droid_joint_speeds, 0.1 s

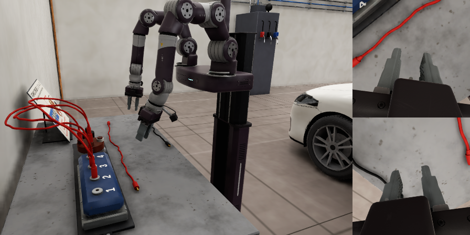R joints 8 20 61 92 -78 4 5, 365 -248 130, 10 -8 -99, 90 -43 13, 31. L joints 16 33 45 94 -72 -18 10, 438 230 139, 30 -22 -93, -72 -69 -7, 31. Torso joints 871. Base. Camera 686 1167 510, -37 -88 -29, -92 38 2

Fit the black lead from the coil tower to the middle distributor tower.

[0.36, 0.15, -0.10, 0.12, -0.28, 0.52, -0.45, 0.67, -0.87, -0.61, 0.74, 0.00, 0.56, 0.56, -0.38, 0.67, 0.000, 0.000, 0.000, 0.00]
